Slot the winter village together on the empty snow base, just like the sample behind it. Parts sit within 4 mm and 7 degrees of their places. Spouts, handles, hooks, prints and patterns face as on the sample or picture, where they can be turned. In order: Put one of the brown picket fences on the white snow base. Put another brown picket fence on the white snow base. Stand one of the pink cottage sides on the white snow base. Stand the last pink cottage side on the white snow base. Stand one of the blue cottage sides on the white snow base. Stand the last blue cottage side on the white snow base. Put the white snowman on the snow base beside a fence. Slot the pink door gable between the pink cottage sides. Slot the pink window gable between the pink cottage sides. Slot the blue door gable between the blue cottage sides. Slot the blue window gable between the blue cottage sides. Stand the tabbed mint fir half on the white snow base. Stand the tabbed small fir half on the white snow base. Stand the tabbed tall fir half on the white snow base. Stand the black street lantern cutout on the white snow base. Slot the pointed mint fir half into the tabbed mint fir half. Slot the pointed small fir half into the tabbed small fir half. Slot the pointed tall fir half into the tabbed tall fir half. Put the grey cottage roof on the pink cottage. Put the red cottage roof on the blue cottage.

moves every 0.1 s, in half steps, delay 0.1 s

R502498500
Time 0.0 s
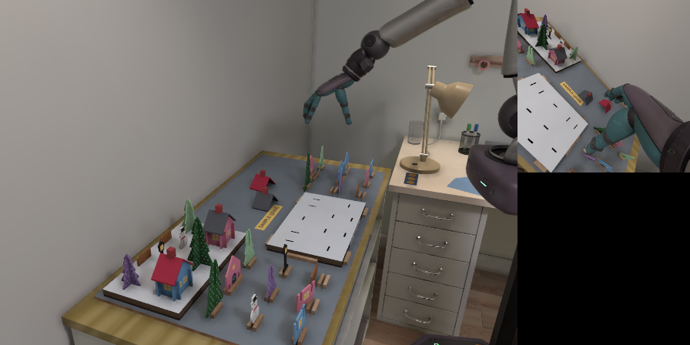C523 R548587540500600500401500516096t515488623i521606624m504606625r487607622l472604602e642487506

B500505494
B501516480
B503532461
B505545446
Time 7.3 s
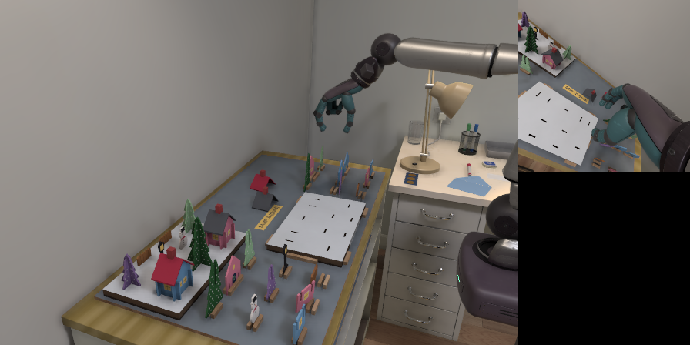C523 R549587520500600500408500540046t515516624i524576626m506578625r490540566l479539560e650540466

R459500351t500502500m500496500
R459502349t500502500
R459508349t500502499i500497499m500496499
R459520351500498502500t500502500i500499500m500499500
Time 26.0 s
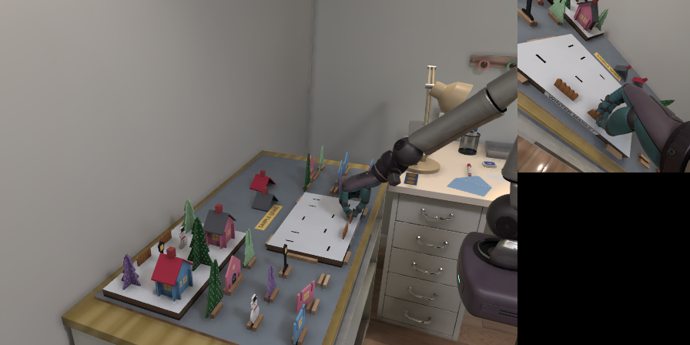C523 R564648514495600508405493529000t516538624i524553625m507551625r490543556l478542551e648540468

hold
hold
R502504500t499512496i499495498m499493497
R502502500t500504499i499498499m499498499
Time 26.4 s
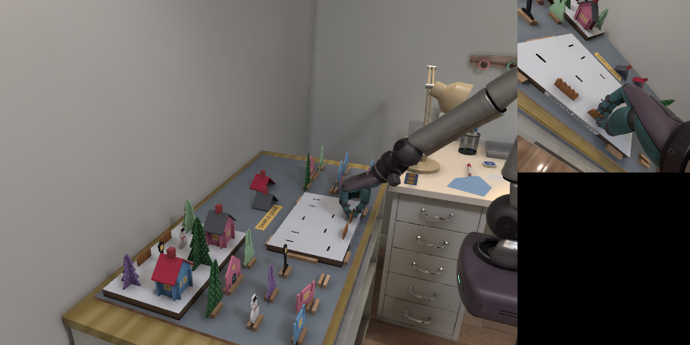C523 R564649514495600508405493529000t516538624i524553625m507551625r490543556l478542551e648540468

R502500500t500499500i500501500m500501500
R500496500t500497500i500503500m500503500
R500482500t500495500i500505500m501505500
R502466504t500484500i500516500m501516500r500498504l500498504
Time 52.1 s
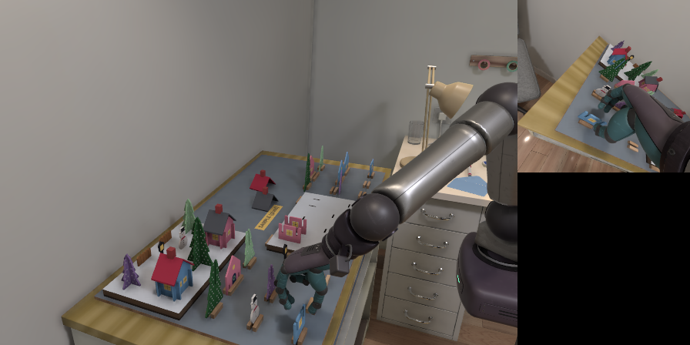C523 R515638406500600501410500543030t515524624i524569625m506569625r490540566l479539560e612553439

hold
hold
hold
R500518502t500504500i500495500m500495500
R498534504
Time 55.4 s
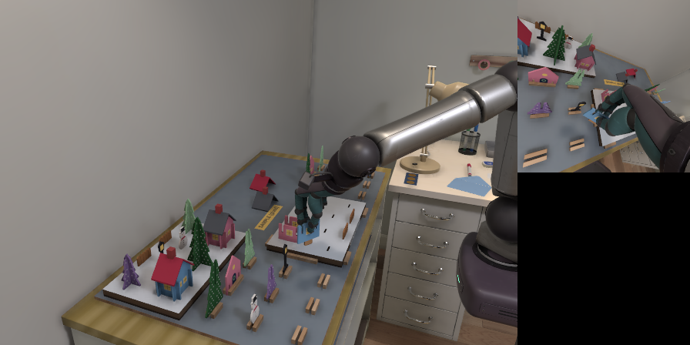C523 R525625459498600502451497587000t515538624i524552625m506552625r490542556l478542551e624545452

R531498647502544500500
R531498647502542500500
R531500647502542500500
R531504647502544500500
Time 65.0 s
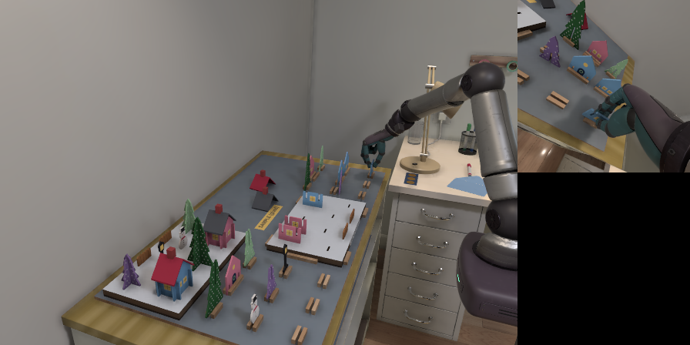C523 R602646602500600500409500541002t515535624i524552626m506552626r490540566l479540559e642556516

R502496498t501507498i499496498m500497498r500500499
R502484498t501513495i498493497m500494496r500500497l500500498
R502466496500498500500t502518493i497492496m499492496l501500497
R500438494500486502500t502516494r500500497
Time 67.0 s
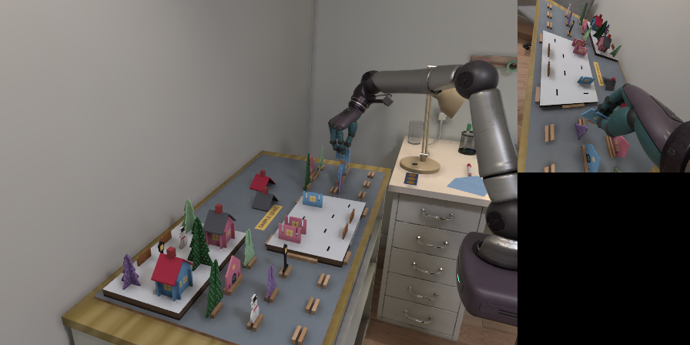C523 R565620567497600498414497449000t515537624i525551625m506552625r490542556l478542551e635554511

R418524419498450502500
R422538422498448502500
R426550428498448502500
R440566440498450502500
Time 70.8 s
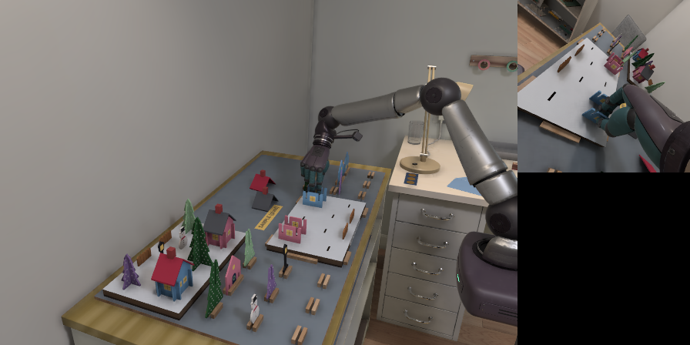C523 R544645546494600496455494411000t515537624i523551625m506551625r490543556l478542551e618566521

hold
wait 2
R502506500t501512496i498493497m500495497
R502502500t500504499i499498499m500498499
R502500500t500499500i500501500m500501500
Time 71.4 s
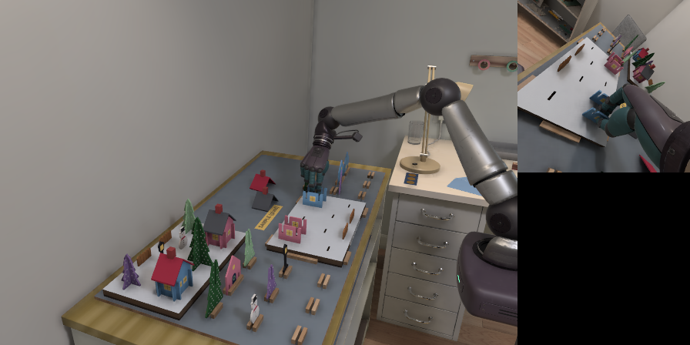C523 R543646546494600496455494411000t515537624i523551625m507551625r490543556l478542551e618566521

R502496500t500497500i500503500m500503500
R502482498t500495500i500506500m500505500
R502464498500502502500t500483500i500517499m500519500r500499502l500498504
R498438490500510502500t500485500i500518500m500518500r500498506l500499503
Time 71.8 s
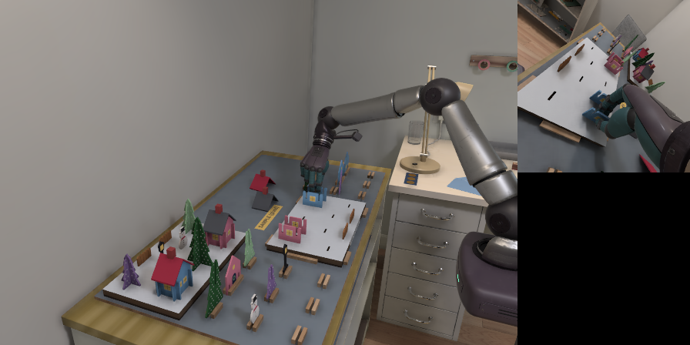C523 R544645547495600496455494411008t515533624i523555625m507556625r490543556l478542551e618566521

R495420480500518500500t500491500i500514500m500513500r500499504l501498506
R482414447500528498500l501499504
R471420417500534496500r500500502l500500503
R458438387500538492500l500500502
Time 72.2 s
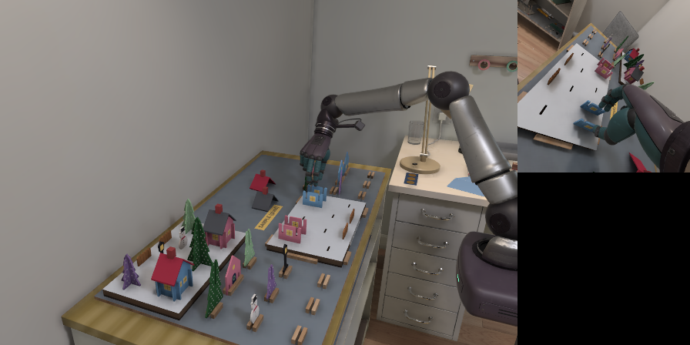C523 R542634543494600497447494416036t515521624i523572625m507572625r490541561l479539557e621561516

R450454370498540488500r500500502l500500502
R446472362496542486500r500500502
R444484360497542484500r500500502
R446492358497542482500r500500502
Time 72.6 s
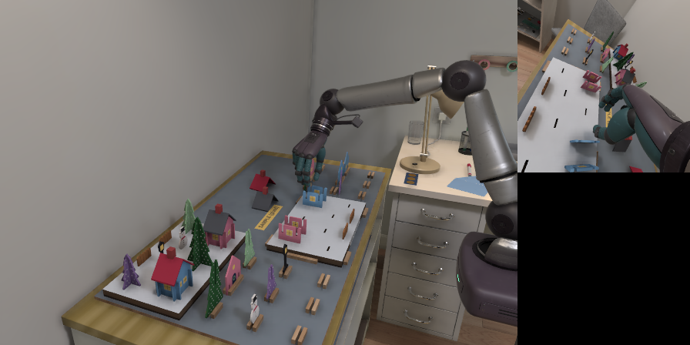C523 R534627523500600497430498429036t515521624i523572625m507572625r490541564l478539559e623552504

R444496358497542480500
R444498356499542482500r500499501
R444498356499540484500
R446500356500540486500r500499501
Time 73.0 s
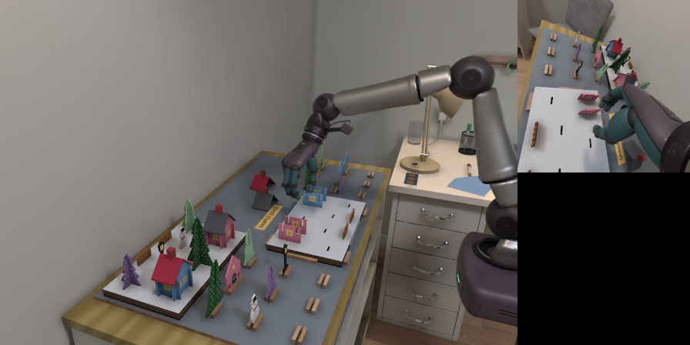C523 R526626501510599494416505446036t515521624i523572625m507572625r490541565l478539559e621549493

R446500356502540488500
R446500356504542492500
R446502356506542498500
R448502356508542502500
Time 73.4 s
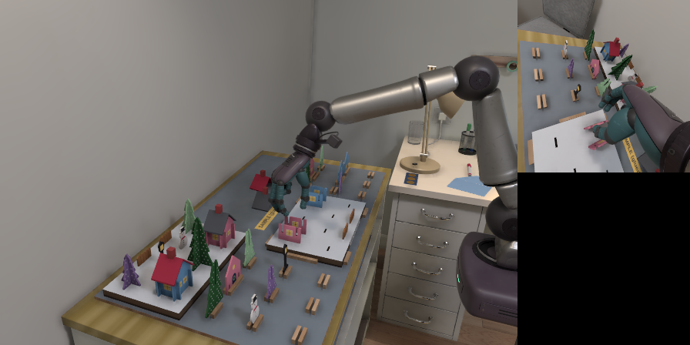C523 R517627479515599493407512466036t515521624i523572625m507572625r490540566l478539559e618547483

R448502356510540506500
R450504356510540510500
R448504356512542512500
R450506356510542514500
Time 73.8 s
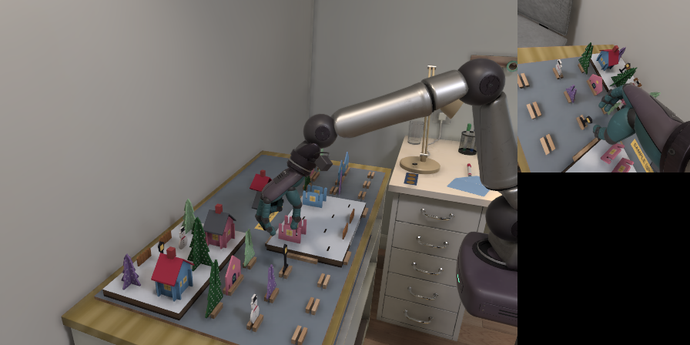C523 R509628457511599495401511487036t515521624i523572625m507572625r490540566l478539559e615547472

R451508354510542514500
R450514356508542514500
R450516360508542514500
R456522373506542512500
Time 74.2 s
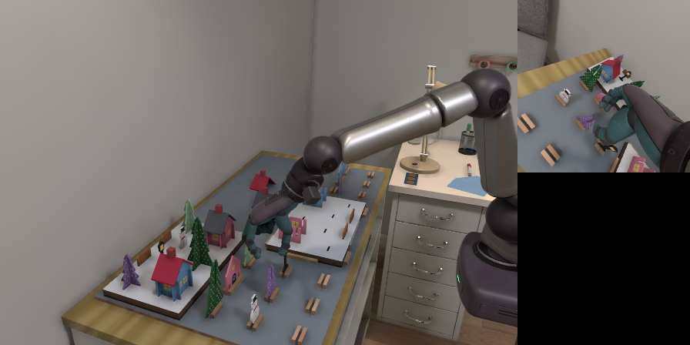C523 R500629435504600499401504510036t515521624i523572625m507572625r490540566l478539559e610550457

R461526389504542508500
R473530415502542506500
R482530441500540502500
R491522468498528502500
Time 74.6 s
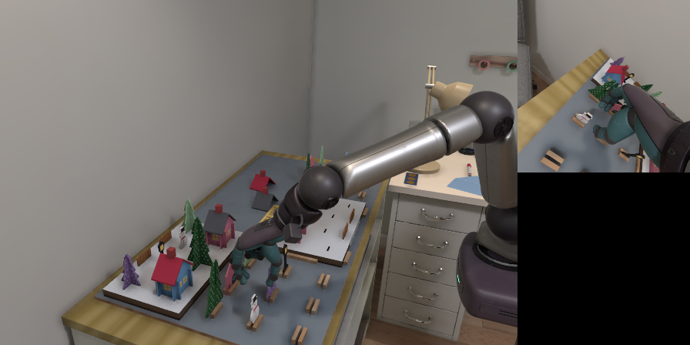C523 R494634419500600501405500532036t515521624i523572625m507572625r490540566l478539559e603557440

R496512486
hold
R502500500500502500500
hold
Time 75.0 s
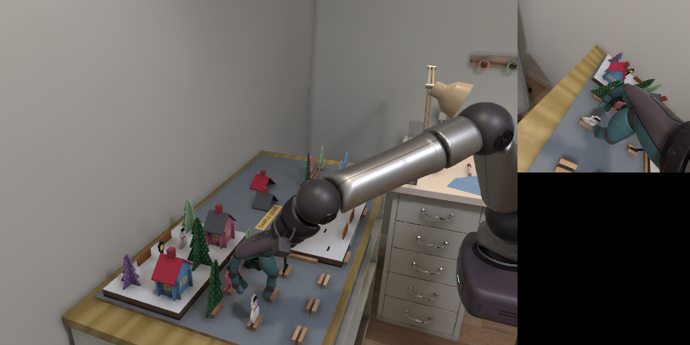C523 R493636416500600500409500540036t515521624i523572625m507572625r490540566l478539559e601561435

hold
R504520502500502500500t500504500i500495500m500496500
R502542504
R502560504t500504500m500496500
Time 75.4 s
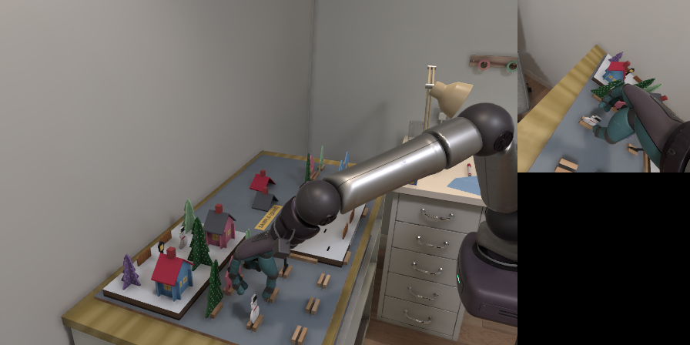C523 R493637416500600500409500541032t515523624i523570625m507570625r490540566l478539559e601562435

R502564504t500503500i500495500m500496500
R502556502t500503500i500495500m500496500
R504544502t500503500i500495500m500496500
Rt500503500i500495500m500496500
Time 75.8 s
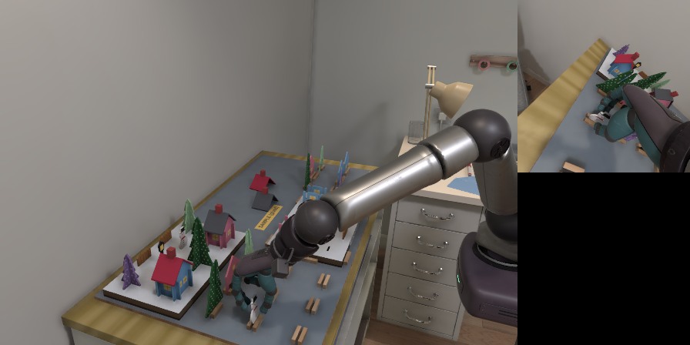C523 R493647416500600500409500541023t515526624i523564625m507565625r490540566l478539559e599564433

Rt500503500i500495500m500496500
R502504502t500504500i500495500m500496500
Rt500499500i500495500m500496500
Ri500495500m500496500
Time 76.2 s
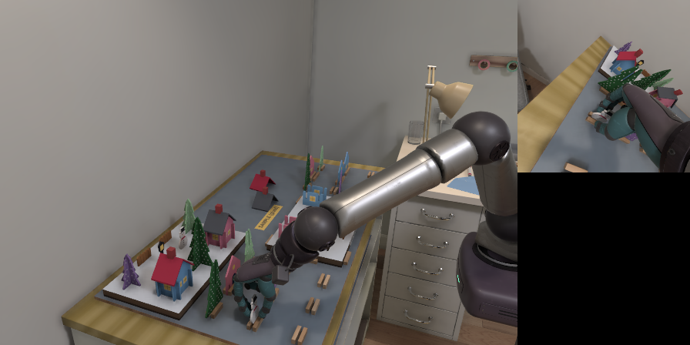C523 R493650416500600500409500541014t515530624i523558626m507560625r490540566l478539559e598565432

Ri500495500m500496500
Ri500495499m500496500
Rm500496500
Ri500498500m500495500
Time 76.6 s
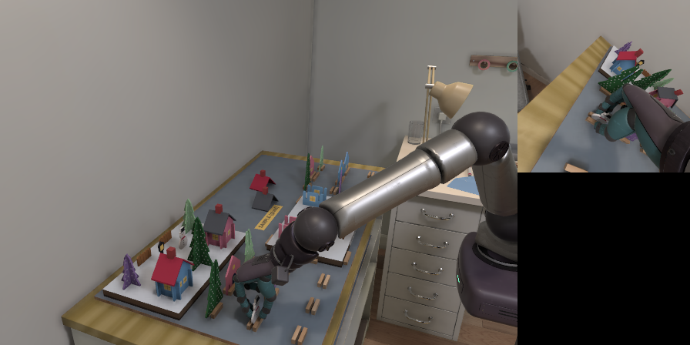C523 R493650416500600500409500541011t515528624i523552625m507555625r490540566l478539559e598565432

R504494500t500502500i500501500m499500500
R504480500t500508499i499498499m500499499r500500499
R504462500t501514497i499494498m499496498r500500497l501500498
R506434502t501517495i498492497m500493496
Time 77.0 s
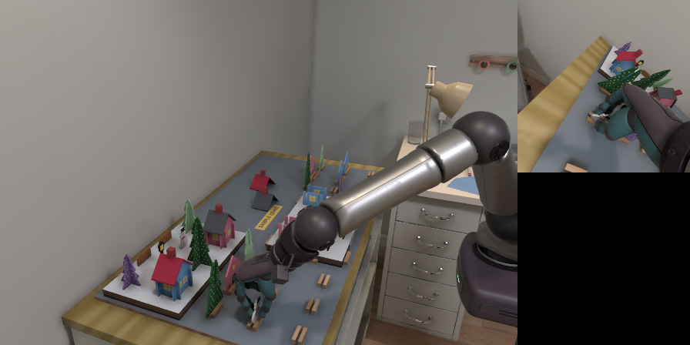C523 R493649416500600500409500541005t515532624i523551625m506553624r490540566l478539559e599565432

R508412510i498492497r500500497l501500497
R519392529500500502500t501513496i498492497m500494498r500500497
R532382551r500500497l500500498
R552396578i498491497r500500497l500500498
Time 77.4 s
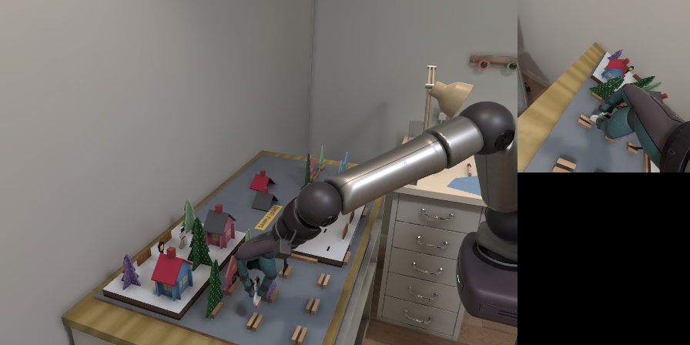C523 R494636418500600500409500541000t515536623i523549625m507551624r490540562l479539556e602561435

R565418602502500502500t501514496m499493497r500500497l500500498
R574450620
R580472631502500502500t502514495r500501498l500501498
R584488633
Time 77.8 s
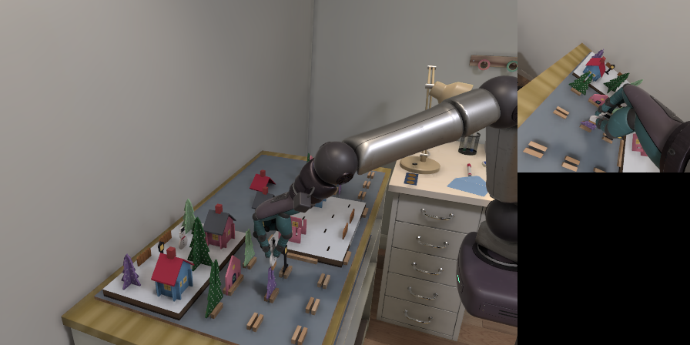C523 R503623433498600501409498541000t515535624i524549625m507550625r491540559l479539554e613551444

R584498635
R586502635500500502500r499501499l500501499
R584506635
R586510635502500502500
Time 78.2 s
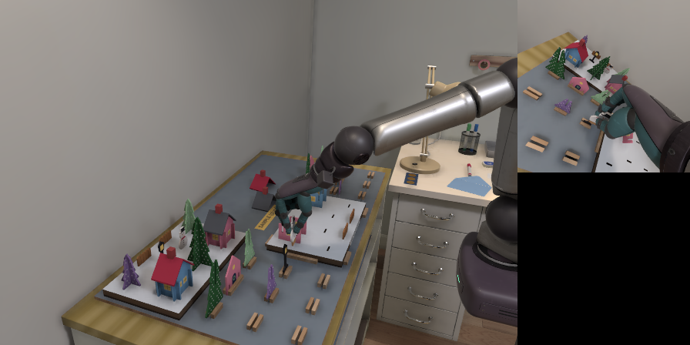C523 R516623454497600501409497541000t516535623i524549625m507550625r490541557l478541552e625544454

R584514635502500502500i497491496m499493496r500501499l500501499
R584520635
R584526633
R582536629502500502500
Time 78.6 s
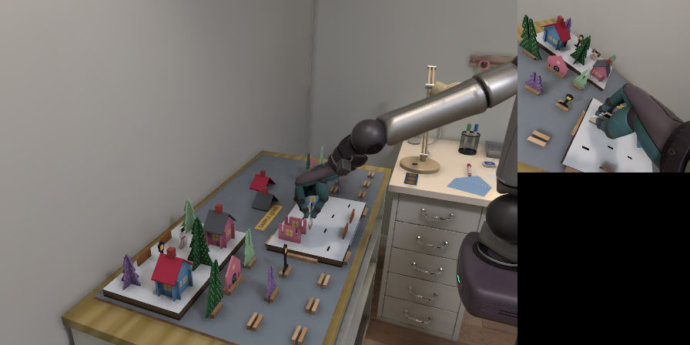C523 R528625475496600501409496541000t515535623i523549625m507550624r490542556l478542551e637541462

R578546625
R567560606
R555568586500500502500
R536568557
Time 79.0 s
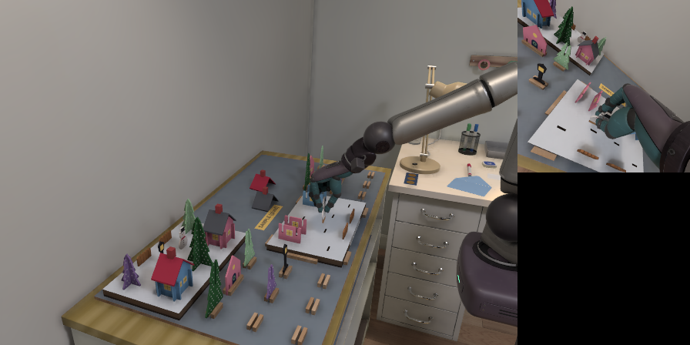C523 R540633493495600502409495541000t515535623i523549625m507550624r490542556l478542551e644540465

R523560535502500502500
R511540516
R506522506
hold
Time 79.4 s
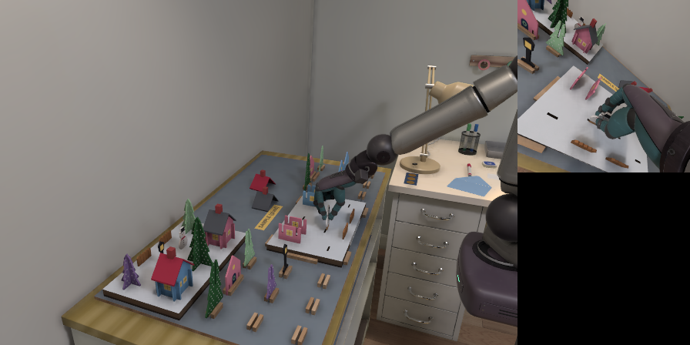C523 R543642499495600503409494541000t515535623i523549625m507550624r490542556l478542551e640540466

hold
hold
hold
R498498502496506504500
R494498504496510506500
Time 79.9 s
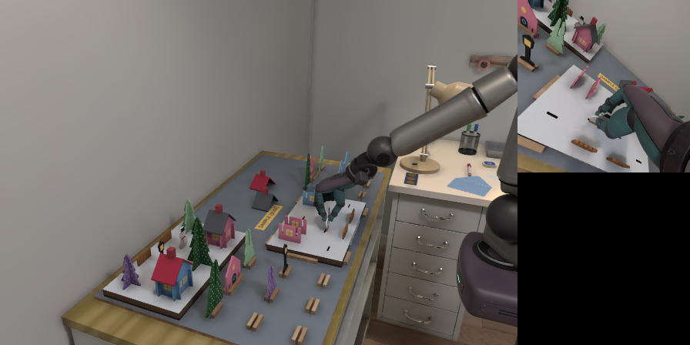C523 R543642499495600503409494541000t515535623i523549625m507550624r490542556l478542551e639540465

R494502504496510506500
R496506502
R500512502
R502514502
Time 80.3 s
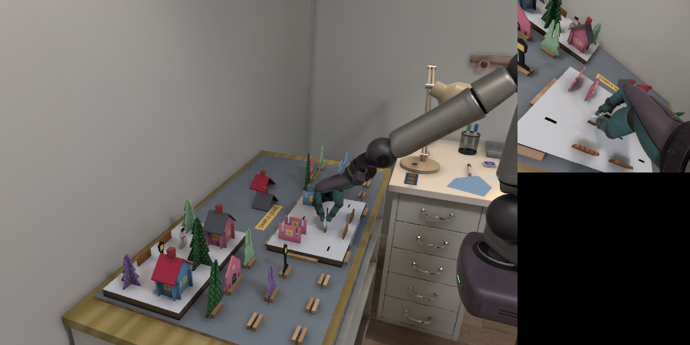C523 R542643499492600501411492545000t515535623i523549625m507550624r490542556l478542551e638540465

hold
hold
R504506500
hold
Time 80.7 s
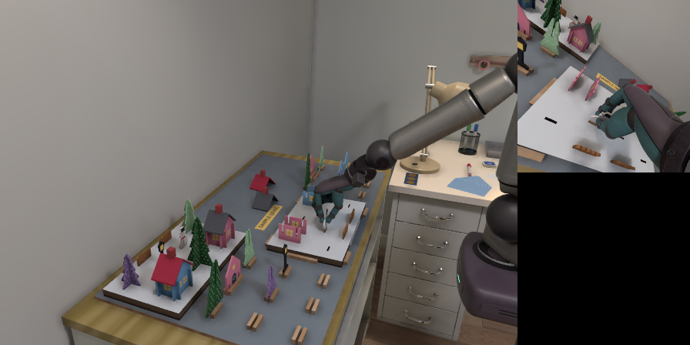C523 R542644499492600501411492545000t515535623i523549625m507550624r490542556l478542551e637540465

hold
hold
Rt503517494i498490496m498492495r500501499
R502506500t503519493i497489495m498491495
R502514500
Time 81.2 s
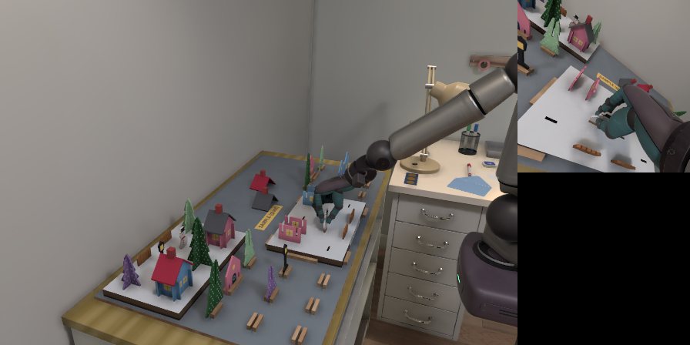C523 R542644499492600501411492545000t516535623i523549625m506550624r490542556l478542551e637540465

R502522502
R504528502m501492496
R506534502
R504530502
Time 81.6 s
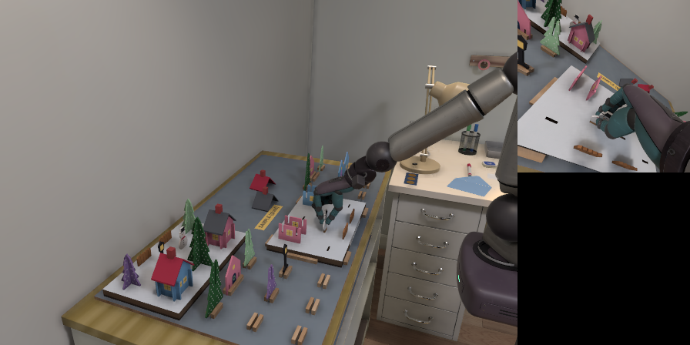C523 R542645499491600501411492545000t515535623i522549625m504549624r490543556l478542551e636541465

hold
hold
Rt501519493
hold
